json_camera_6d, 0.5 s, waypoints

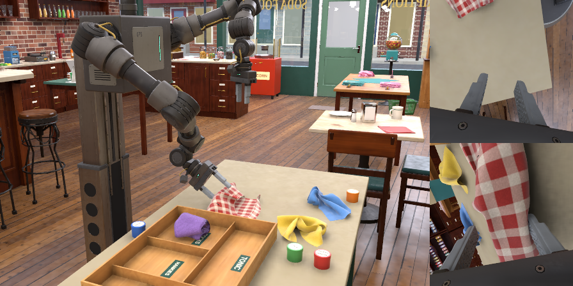R 26 186 1597, 74 65 -15, -54 72 44, 70. L 115 -177 1746, 0 96 27, -60 -22 77, 40. Base. Camera 657, 0 -96 -26
{"right": {"position": [0.026, 0.186, 1.597], "rotation": [-0.390, 0.243, -0.888, -0.542, 0.719, 0.435], "gripper": 0.070}, "left": {"position": [0.115, -0.177, 1.746], "rotation": [-0.797, 0.161, -0.582, -0.603, -0.218, 0.767], "gripper": 0.040}, "base": [0.000, 0.000, 0.000]}

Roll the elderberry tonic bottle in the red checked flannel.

{"right": {"position": [0.024, 0.173, 1.595], "rotation": [-0.390, 0.238, -0.890, -0.564, 0.702, 0.435], "gripper": 0.082}, "left": {"position": [0.115, -0.177, 1.746], "rotation": [-0.797, 0.161, -0.582, -0.603, -0.218, 0.767], "gripper": 0.040}, "base": [0.000, 0.000, 0.000]}
